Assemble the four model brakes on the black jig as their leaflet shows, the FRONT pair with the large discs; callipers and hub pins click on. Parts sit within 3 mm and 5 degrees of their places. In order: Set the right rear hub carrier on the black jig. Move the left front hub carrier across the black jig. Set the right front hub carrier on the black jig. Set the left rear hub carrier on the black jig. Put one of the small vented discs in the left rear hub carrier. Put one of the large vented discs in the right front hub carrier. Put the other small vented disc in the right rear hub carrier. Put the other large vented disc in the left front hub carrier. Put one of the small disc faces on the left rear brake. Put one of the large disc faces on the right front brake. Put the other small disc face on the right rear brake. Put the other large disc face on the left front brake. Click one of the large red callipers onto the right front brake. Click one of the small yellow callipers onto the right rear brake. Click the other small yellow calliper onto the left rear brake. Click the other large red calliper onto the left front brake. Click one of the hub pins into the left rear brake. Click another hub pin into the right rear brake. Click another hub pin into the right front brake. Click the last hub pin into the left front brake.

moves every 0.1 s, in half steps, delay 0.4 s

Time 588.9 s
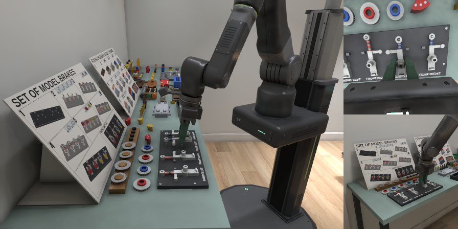C523 R509591416483598500499500600021e561452431

R502514501
R502512501
R502512501
hold
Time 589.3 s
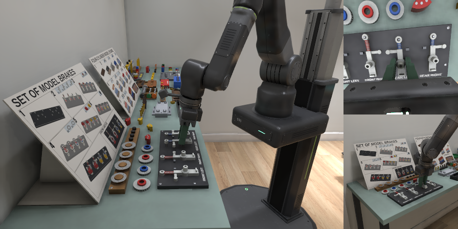C523 R509593416483598500499500600021e560453430

hold
hold
R502500501498500499527
hold
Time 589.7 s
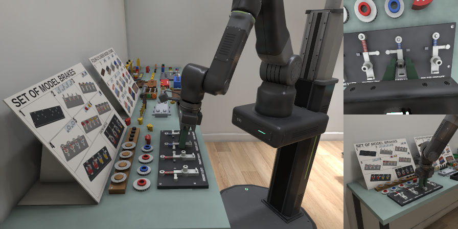C523 R509596416483598500499500600021e558455428

hold
hold
hold
hold
hold
